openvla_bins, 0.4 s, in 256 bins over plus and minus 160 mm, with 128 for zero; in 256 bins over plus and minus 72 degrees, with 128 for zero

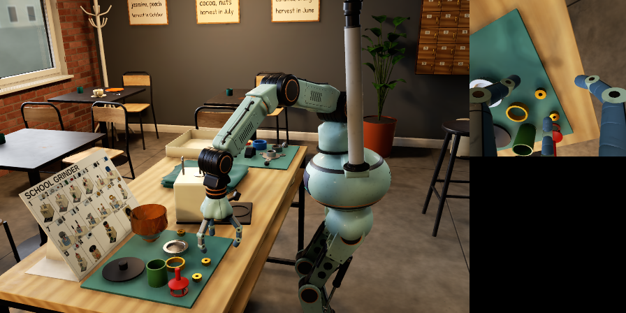R -52 251 1287, 1 94 34, 33 31 -89, 94, tips 0 -55 147, 47 28 146, -48 27 147. Base. Camera 738, -3 -94 -33

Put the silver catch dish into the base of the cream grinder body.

128 128 128 128 128 128 169 128 128 128 128 128 128 128 128 128 166 131 113
